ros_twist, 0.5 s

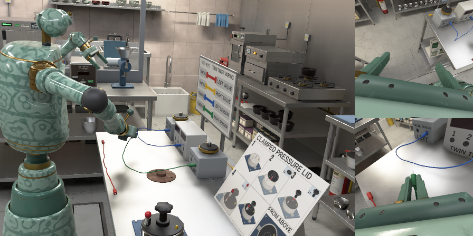R 447 -128 85, 51 69 -51, 81 -59 0, 13. L 344 478 319, 69 -26 -68, -46 -88 -14, 110. Base. Camera 171 -1813 708, 27 92 -29, 96 -26 7

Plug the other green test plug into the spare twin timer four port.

right_twist: {linear: {x: 0.115, y: -0.084, z: 0.019}, angular: {x: 0.00, y: 0.01, z: -0.72}}
right_gripper: {position: 0.000}
left_twist: {linear: {x: 0.000, y: 0.000, z: 0.000}, angular: {x: 0.00, y: 0.00, z: 0.00}}
left_gripper: {position: 0.110}
cmd_vel: {linear: {x: 0.000, y: 0.000}, angular: {z: 0.000}}
